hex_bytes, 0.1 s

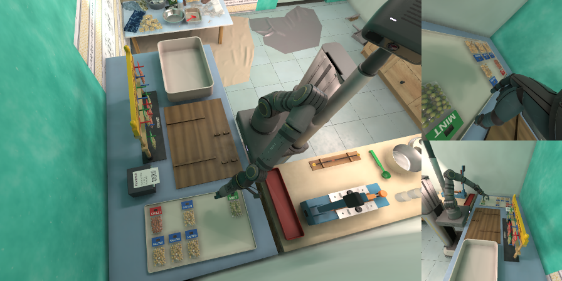R 83 920 188, -9 99 6, -92 -6 -38, 37, tips 13 5 105, 13 73 105, 5 37 63. Base. Camera 1001, 3 90 44, 100 -3 0

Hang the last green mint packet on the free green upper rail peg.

8BD77285981E8328928A3800800800800800800800800800800800800
